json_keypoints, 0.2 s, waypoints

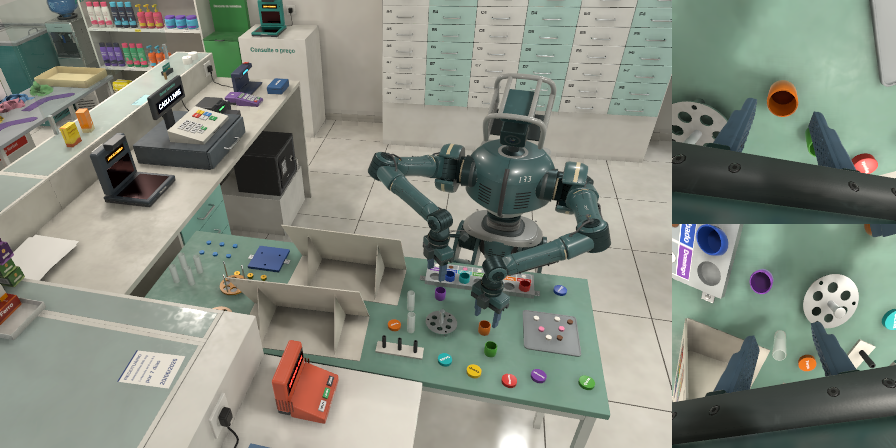R 456 -143 166, 0 0 -100, 68 74 0, 58. L 508 43 69, 0 0 -100, 46 89 0, 58. Base. Camera 1739 147 1335, -72 -36 -60, -41 91 -6
{"right": {"points": [456.3, -142.5, 286.2, 430.1, -171.3, 166.2, 482.8, -113.9, 166.1]}, "left": {"points": [508.0, 43.4, 188.8, 526.3, 77.9, 68.8, 490.4, 8.4, 68.8]}, "base": [0.0, 0.0, 0.000]}

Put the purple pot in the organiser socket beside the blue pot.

{"right": {"points": [427.6, -137.5, 241.1, 401.2, -166.1, 121.1, 453.8, -108.7, 121.2]}, "left": {"points": [507.4, 42.8, 188.9, 526.0, 77.3, 68.9, 490.1, 7.9, 68.8]}}
